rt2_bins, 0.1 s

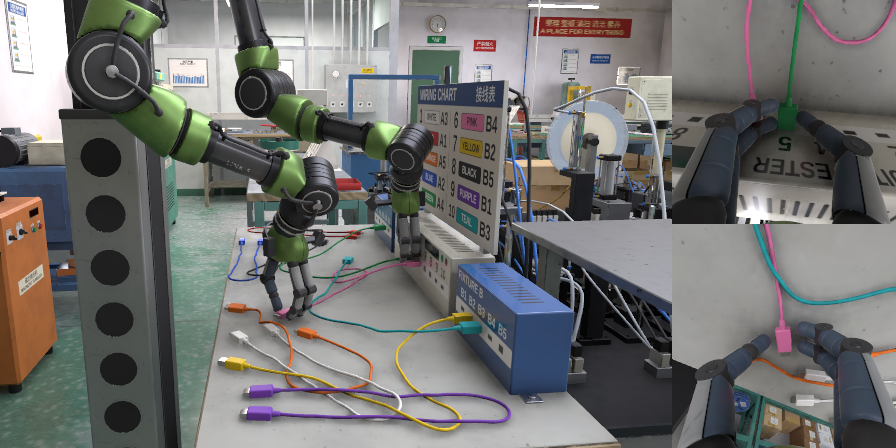R 175 -119 18, 0 0 -100, 65 -76 0, 28, tips 0 -24 145, 12 22 147, -12 22 147. L 435 51 60, 5 -7 -100, 4 100 -7, 19, tips 0 22 144, 12 -14 147, -12 -14 146. Base. Camera 145 -1083 383, 12 97 -22, 99 -12 0

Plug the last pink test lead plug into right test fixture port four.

0 128 128 128 128 128 128 198 128 128 128 128 128 128 128 128 128 128 128 128 128 128 128 221 128 127 129 128 128 128 128 127 128 128 128 128
